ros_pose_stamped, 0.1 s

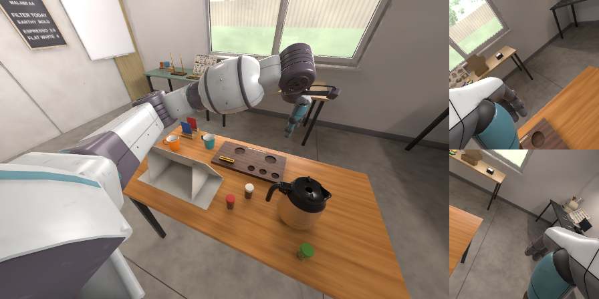R 483 -578 1299, 0 0 -100, 100 0 0, 119, tips 21 -14 152, 30 130 154, 6 130 155. L 720 162 1133, 1 0 -100, -100 -7 -1, 64, tips 21 -16 153, 30 -99 155, 6 -100 154. Base. Head 39 41. Camera 182 53 1448, 58 48 -66, 64 -77 0
right_pose: {position: {x: 0.4826, y: -0.5781, z: 1.2994}, orientation: {x: -0.707, y: -0.707, z: -0.003, w: 0.000}}
right_gripper: {position: 0.1190}
right_thumb: {thumb_x: 0.0213, thumb_y: -0.0136, thumb_z: 0.1519}
right_index: {index_x: 0.0299, index_y: 0.1296, index_z: 0.1536}
right_middle: {middle_x: 0.0057, middle_y: 0.1303, middle_z: 0.1545}
left_pose: {position: {x: 0.7196, y: 0.1624, z: 1.1329}, orientation: {x: -0.732, y: 0.681, z: -0.003, w: 0.002}}
left_gripper: {position: 0.0637}
left_thumb: {thumb_x: 0.0212, thumb_y: -0.0157, thumb_z: 0.1534}
left_index: {index_x: 0.0297, index_y: -0.0994, index_z: 0.1548}
left_middle: {middle_x: 0.0060, middle_y: -0.1002, middle_z: 0.1545}
base: {forward: 0.0000, left: 0.0000, turn_left: 0.000}
head: {pan: 0.688, tilt: 0.723}

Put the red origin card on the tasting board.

right_pose: {position: {x: 0.4825, y: -0.5781, z: 1.2991}, orientation: {x: -0.707, y: -0.707, z: -0.002, w: 0.000}}
left_pose: {position: {x: 0.7236, y: 0.2332, z: 1.1139}, orientation: {x: -0.738, y: 0.675, z: 0.001, w: 0.002}}
left_gripper: {position: 0.0465}
left_thumb: {thumb_x: 0.0212, thumb_y: -0.0247, thumb_z: 0.1534}
left_index: {index_x: 0.0297, index_y: -0.0894, index_z: 0.1548}
left_middle: {middle_x: 0.0060, middle_y: -0.0892, middle_z: 0.1545}
base: {forward: 0.0000, left: 0.0001, turn_left: 0.000}
